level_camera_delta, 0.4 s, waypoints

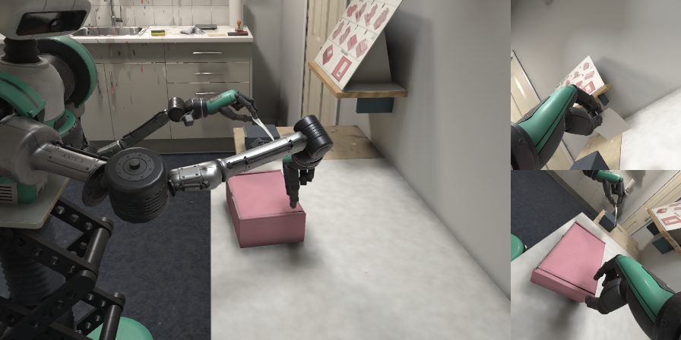R 86 490 879, 1 100 5, -10 -5 99, 21, tips 15 21 125, 15 72 125, 6 43 75, -10 40 66, -21 39 60. L -6 427 1248, 81 58 13, -57 82 -8, 0, tips 15 -42 123, 24 -53 125, 6 -54 125, -10 -43 56, -22 -41 51. Base. Camera 1415, 0 43 90, 100 -1 0

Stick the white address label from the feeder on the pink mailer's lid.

R500500500500500500500t500500500i500501501m500500500r500500500l501500500 L513499335500495501500t501490496i499505498m500505497r500500501l500500500 B500500500
